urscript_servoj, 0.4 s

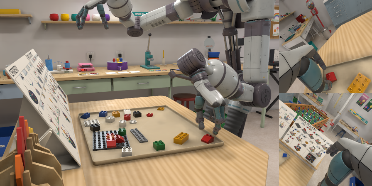R joints 66 57 -34 120 55 -94 43, 651 -301 427, 0 0 -100, 100 0 0, 119, tips 21 -14 152, 30 130 154, 6 130 155. L joints 11 6 9 119 -34 -115 76, 453 429 58, 0 -1 -100, 18 -98 1, 24, tips 22 -27 153, 22 -89 155, 9 -54 93. Torso joints 543. Camera 1064 1140 390, -42 -88 -22, -90 43 -1
servoj([1.1544, 0.9917, -0.5975, 2.0877, 0.9683, -1.6429, 0.7482]) # right
rq_move(0) # right
set_thumb([0.021, -0.014, 0.152]) # right
set_index([0.030, 0.130, 0.154]) # right
set_middle([0.006, 0.130, 0.155]) # right
servoj([0.1986, 0.1073, 0.1612, 2.0778, -0.5925, -2.0121, 1.3211]) # left
rq_move(204) # left
set_thumb([0.022, -0.027, 0.153]) # left
set_index([0.022, -0.089, 0.155]) # left
set_middle([0.009, -0.054, 0.093]) # left
set_torso([0.543])

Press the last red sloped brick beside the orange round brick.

servoj([1.1508, 0.9933, -0.5970, 2.0857, 0.9694, -1.6393, 0.7466]) # right
servoj([0.1977, 0.1021, 0.1567, 2.0693, -0.6080, -2.0067, 1.3251]) # left
set_thumb([0.021, -0.028, 0.153]) # left
set_index([0.022, -0.088, 0.155]) # left
set_middle([0.008, -0.055, 0.092]) # left
